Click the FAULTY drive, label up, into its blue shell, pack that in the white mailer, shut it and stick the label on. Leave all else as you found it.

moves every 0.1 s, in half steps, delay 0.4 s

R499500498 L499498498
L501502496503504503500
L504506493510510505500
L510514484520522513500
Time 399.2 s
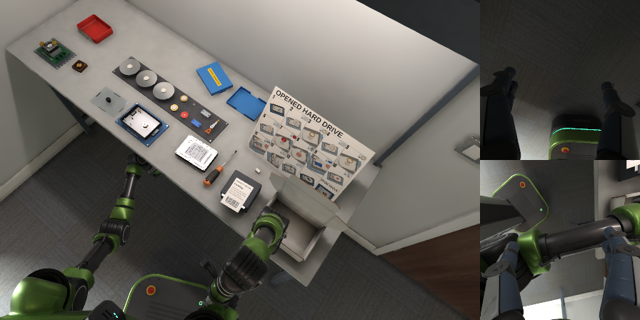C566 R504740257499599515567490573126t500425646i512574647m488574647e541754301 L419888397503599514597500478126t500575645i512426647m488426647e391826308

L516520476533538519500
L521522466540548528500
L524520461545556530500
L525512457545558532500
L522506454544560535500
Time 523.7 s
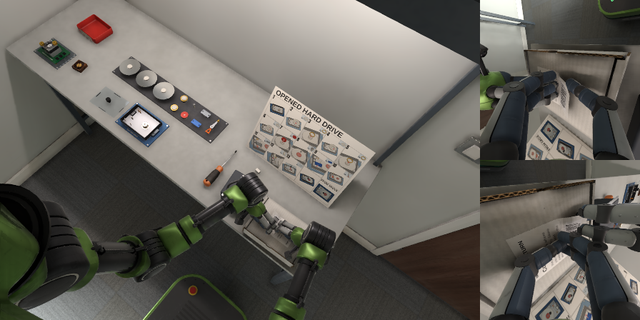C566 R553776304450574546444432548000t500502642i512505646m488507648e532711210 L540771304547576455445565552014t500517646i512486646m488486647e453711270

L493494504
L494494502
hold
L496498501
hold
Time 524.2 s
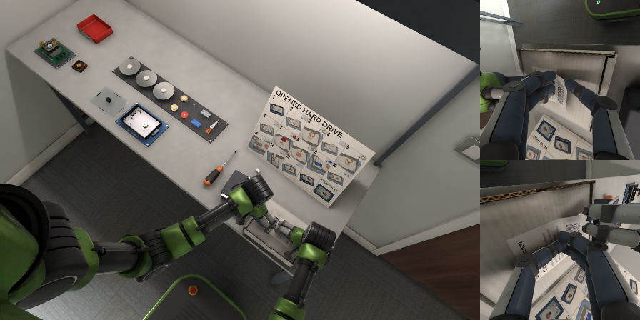C566 R553776303450574546444432548000t500502642i512505646m488507648e532711210 L538770306540583461439556556013t500516645i512486646m488486647e454711270

hold
hold
R489506493496488501500 L486488496499488496500
R486502494496480501500 L472478490498472492500
R478502496496480499500 L452470481494452487500
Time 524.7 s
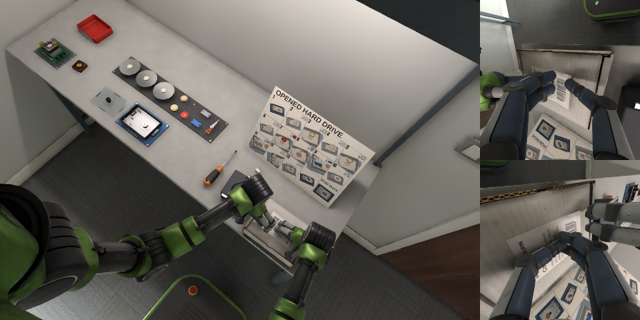C566 R553776303450574546444432548000t500502642i512505646m488507648e532711210 L538770306540583461439556556013t500516645i512486646m488486647e454711270

R470502498 L444468473492438481500
R465504500 L449480463495434483500
R461504501 L462494457498436486500
R461504503 L476506455499442490500
R466504506 L482512455500444492500
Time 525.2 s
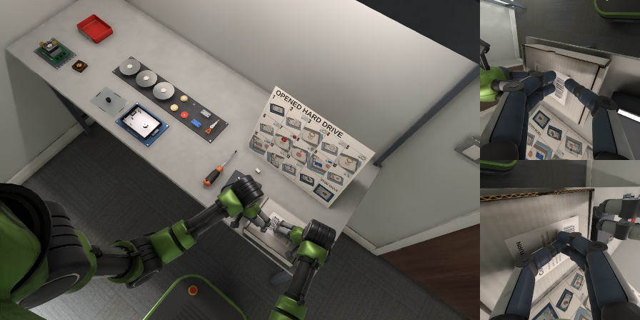C566 R551776303446574541440433544000t500501642i512505646m488505647e533711211 L533766305551580468432560543013t500516645i512486646m488486647e448713267

R478504511 L487514456500446492500
R492504515 L487514456500448492500
R502504522 L485512458500450492500
R512502526t500498501i500499499m500495498 L487514462500452492500
R517502528t500500501i500498499m500493498 L494518466500452494500
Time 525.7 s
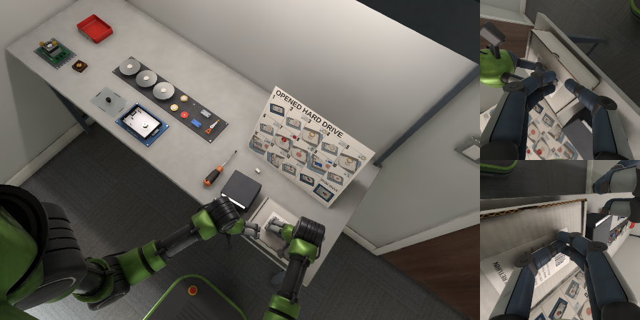C566 R544776305446574540440433543000t500501642i512504646m488504647e531711211 L526765296567574495426567508013t500516645i512486646m488486647e429714254

R519502528m500493497 L502524470500454494500
R518502526 L513530473501454496500
R517502522 L520536477501454496500
R514502519 L527540479501454496500
R512500513 L530544483501454498500
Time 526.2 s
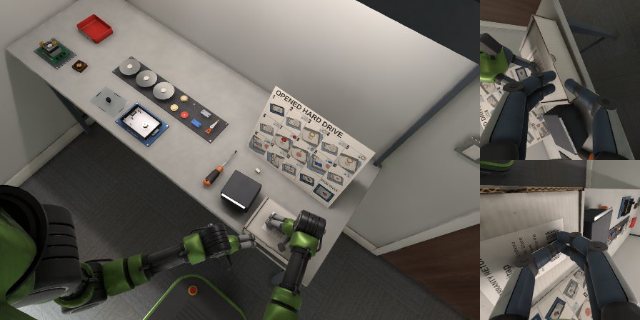C566 R546776310446574539440433543000t500501643i512505646m488505648e533709216 L524769289568570521432571481013t500516645i512486646m488486647e417712251

R509486502 L532546482501452498500
R511470488 L533546484501452498500
R520454469t500494502i500501500m500499499 L535544485501454498500
R527450458i500501500m500499499 L534540490501458498500
R523462464t500496502i500499500m500498499 L528526496499472498500
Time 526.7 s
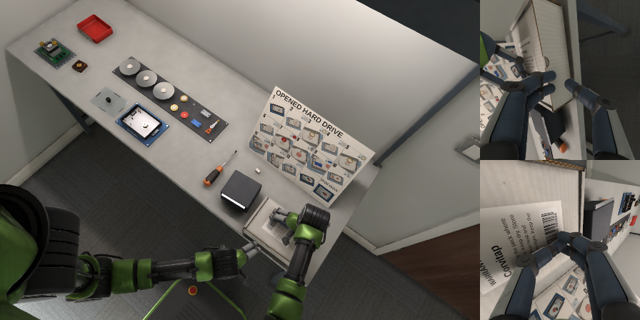C566 R549776314446574539440433543000t500502643i512505646m488505648e536707222 L528777285558568544445573460013t500516645i512486646m488486647e420713256

Rt500500501i500497499m500495498 L518512503
Rt500501500i500497498m500495497
Rt500498501i500498499m500497498
Rt500495502i500501500m500499499 L499500502500500500500
Rt500495502
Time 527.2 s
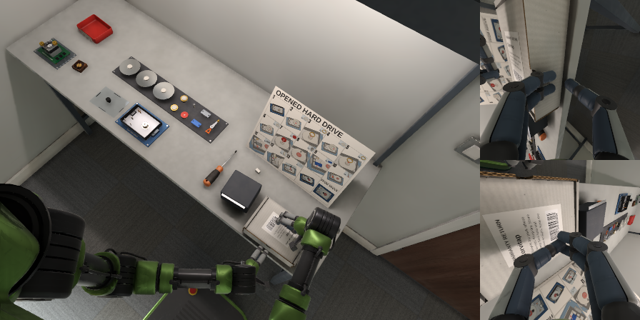C566 R554768308446575539440433544000t500500643i512505646m488505647e535709217 L535786283544567560460574447013t500516645i512486646m488486647e434714258

hold
Rt500496501
hold
hold
Rt500497501m500498499
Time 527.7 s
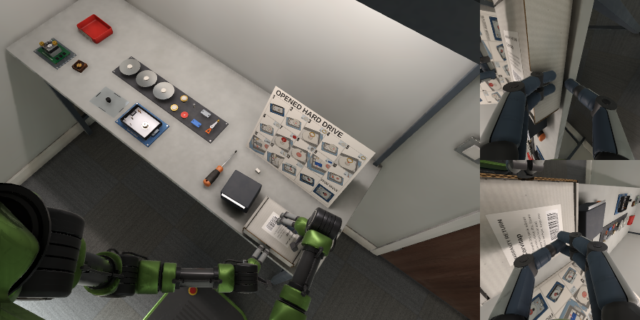C566 R554767308446575539440433544000t500500643i512505646m488505647e535709217 L536786284543567560460574446013t500516645i512486646m488486647e435714258

R499496498
R512484490t500490502i500507500m500505500 L501500502
R529470477t500476503i500519501m500519501 L504500505
R551452455502506501500t500469503i500524501m500522500 L509498510
R570438433502512501500t500474501i500524500m500525500 L515498514
R580434403503528503500 L518498520
R580438376504546505500i500508500 L523498520
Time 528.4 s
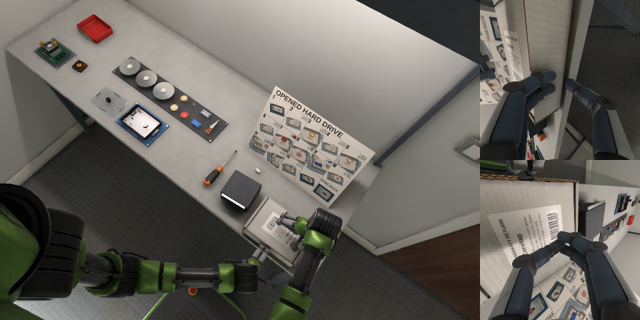C566 R554767308446575539440433544000t500498642i512505646m488505647e535709216 L536786284543567560460574446013t500516645i512486646m488486647e436714258

R575446359506560505500t500498500i500503500 L523498522
R571450353506564505500m500501500 L521498521m500498500
R560458371506556505500 L518498518
R547468398504546505500t500501500i500499499 L513500515
R528480439503528503500 L507500510m500497501
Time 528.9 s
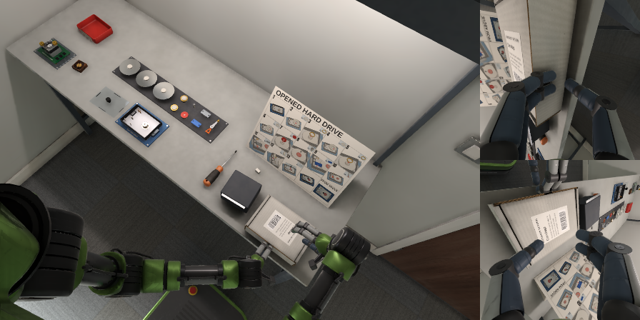C566 R569755292451573548448431551051t500465645i512533647m488533647e534712206 L540786287543567560460574446013t500516645i512486646m488487646e439714258

R512490471i500499500m500499500 Lm500496501
R504496493500504500500
R499498498
hold
L498498499t500504500i500496500m500492501
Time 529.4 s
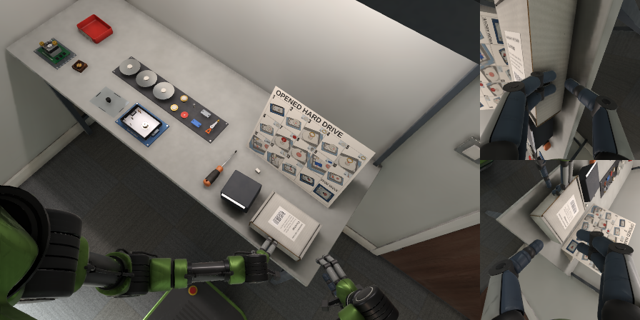C566 R581746266471569566473428563051t500465645i512533646m488534647e524714191 L544786291543567560460574446013t500516645i512486646m488487646e443714259

L493490492t500512500i500487500m500482501
L484478482t500518500i500482500m500473500
L468458470499502498500m500474499
L450438465499506498500m500479499
L427422480498514501500t500503500m500493499
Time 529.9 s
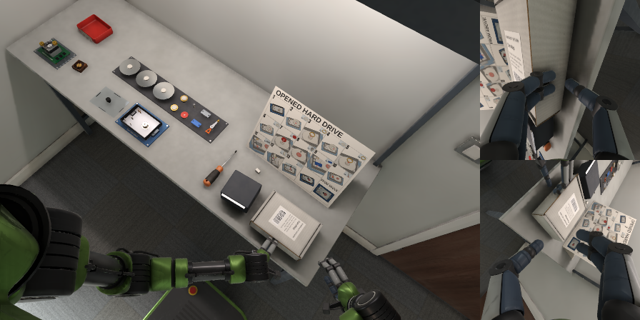C566 R581746265473569567474428564050t500466645i512533647m488533647e523714191 L544786291543567560460574446017t500518645i512484646m488484646e443714259

L407410503499524502500m500506500
L396404523497530503500m500510501
L392404530497532503500
L408418528498526501500
L430438519498520501500m500502500
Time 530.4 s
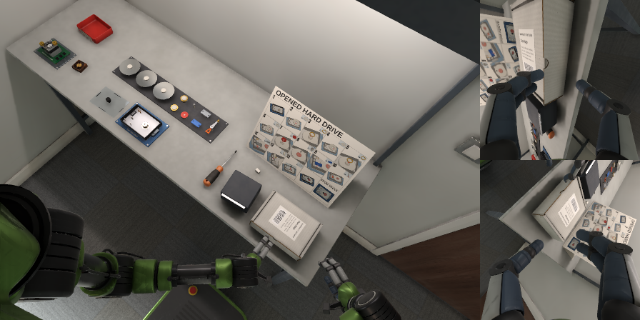C566 R582746265472569567474428564050t500466645i512533647m488533647e523714191 L534774286547567557458574448055t500534646i512467646m488457646e432714258

L459464510500512500500
hold
hold
hold
hold
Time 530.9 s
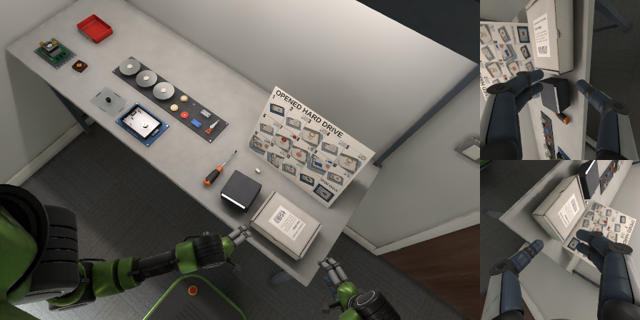C566 R581746265473569567474428564050t500466645i512533647m488533647e523714191 L515757292556569545447572455050t500534646i512467646m488466647e411711252

hold
hold
hold
hold
hold
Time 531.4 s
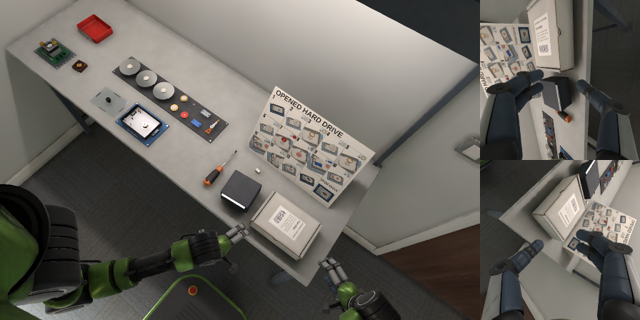C566 R581746265473569567474428564050t500466645i512533647m488533647e523714191 L514756292557569545446572456050t500534646i512467646m488467647e410710251

hold
hold
hold
hold
hold
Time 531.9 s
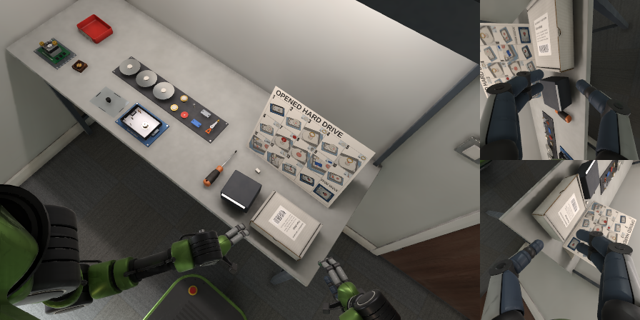C566 R581746265473569567474428564050t500466645i512533647m488533647e523714191 L514756292557569545446572456050t500534646i512467646m488467647e410710251

done
